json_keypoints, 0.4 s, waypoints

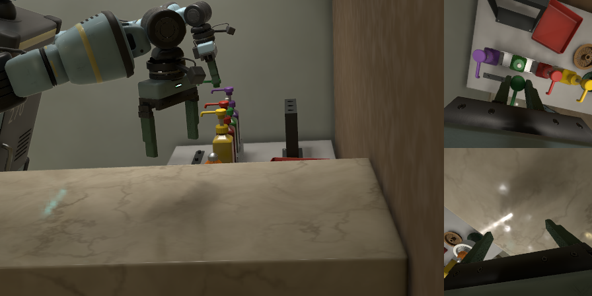R 551 -420 357, 0 1 -100, -50 -86 0, 110. L 540 490 290, 20 1 -98, 4 -100 0, 29. Base. Camera 769 -1621 705, -10 95 -29, 99 9 -7
{"right": {"points": [551.7, -420.9, 476.8, 584.1, -364.0, 357.0, 518.6, -476.4, 356.5]}, "left": {"points": [516.8, 488.5, 408.0, 541.2, 465.4, 290.2, 539.5, 514.5, 290.4]}, "base": [0.0, 0.0, 0.000]}

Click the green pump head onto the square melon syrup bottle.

{"right": {"points": [551.9, -421.0, 476.8, 584.2, -364.1, 357.0, 518.8, -476.4, 356.5]}, "left": {"points": [544.9, 496.6, 414.3, 570.4, 479.1, 296.7, 568.4, 519.1, 297.1]}, "base": [0.1, 0.0, 0.000]}
